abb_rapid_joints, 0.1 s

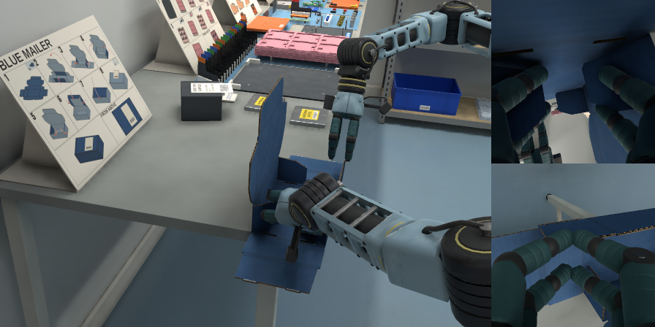R joints 93 66 -101 116 -76 64 138, 426 -171 67, 2 41 -91, 3 91 41, 0, tips 19 -6 130, 19 7 130, -19 5 128, -19 -8 132. L joints 76 54 -97 107 -75 27 37, 496 54 37, 26 -74 -62, 96 14 23, 42, tips 19 29 131, 19 -29 131, -19 -29 131, -19 30 131. Torso joints 617. Base. Camera 401 902 592, 19 -86 -47, -97 -24 4
T_ROB_R: MoveAbsJ [93.4,65.9,-100.6,116.5,-76.5,63.6,137.9], vmax, fine, tool0;
T_ROB_R: g_MoveTo 0.0;
T_ROB_R: Set_thumb [18.6,-6.5,130.3];
T_ROB_R: Set_index [18.6,6.6,129.5];
T_ROB_R: Set_middle [-18.6,4.6,128.1];
T_ROB_R: Set_ring [-18.6,-8.0,131.9];
T_ROB_L: MoveAbsJ [76.2,54.1,-97.1,106.6,-75.3,27.2,37.3], vmax, fine, tool0;
T_ROB_L: g_MoveTo 42.0;
T_ROB_L: Set_thumb [18.7,29.2,131.1];
T_ROB_L: Set_index [18.6,-29.0,131.1];
T_ROB_L: Set_middle [-18.6,-29.3,131.2];
T_ROB_L: Set_ring [-18.6,29.7,131.5];
Set_torso [617.0];
Set_base [0.0,0.0,0.0];

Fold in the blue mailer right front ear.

T_ROB_R: MoveAbsJ [92.0,63.0,-102.4,111.1,-76.0,61.8,134.5], vmax, fine, tool0;
T_ROB_R: Set_thumb [18.3,-4.0,129.3];
T_ROB_R: Set_index [18.6,4.9,128.5];
T_ROB_R: Set_middle [-18.6,3.3,127.6];
T_ROB_R: Set_ring [-18.6,-3.2,129.7];
T_ROB_L: MoveAbsJ [75.3,53.7,-96.7,105.4,-74.0,27.5,35.7], vmax, fine, tool0;
T_ROB_L: g_MoveTo 63.0;
T_ROB_L: Set_thumb [17.8,35.2,131.8];
T_ROB_L: Set_index [18.6,-44.0,132.0];
T_ROB_L: Set_middle [-18.6,-25.9,131.2];
T_ROB_L: Set_ring [-18.6,27.7,131.5];
Set_base [-0.1,0.0,0.0];
